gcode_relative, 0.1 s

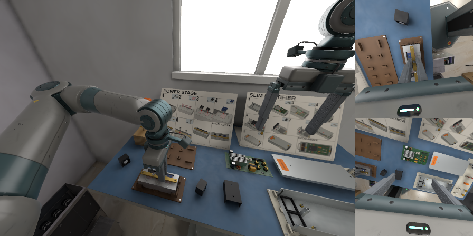R 473 -262 273, 0 0 -100, 0 -100 0, 128. L 395 105 70, 0 -1 -100, -100 10 0, 16. Base. Camera 144 12 482, 84 13 -53, 15 -99 0

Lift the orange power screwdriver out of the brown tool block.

T2 G91 G1 X0.1 Y0.0 Z10.0 A0.0 B0.0 C0.0 S22.9
